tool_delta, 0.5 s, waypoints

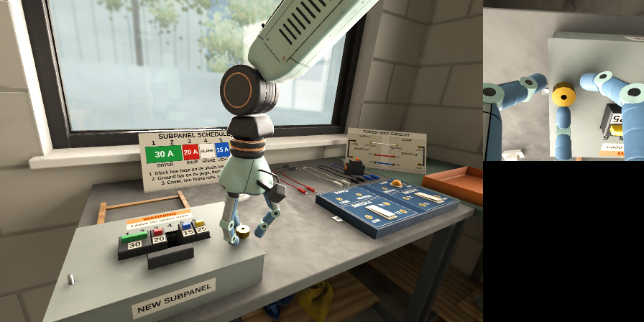R 15 250 361, 0 100 0, -100 0 2, 43, tips 0 -30 146, 26 14 146, -25 15 147. Base. Camera 330, 1 30 95, 100 -5 0

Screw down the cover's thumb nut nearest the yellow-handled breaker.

R500500500500500369488t500505500i495498500m505497500 B500500500
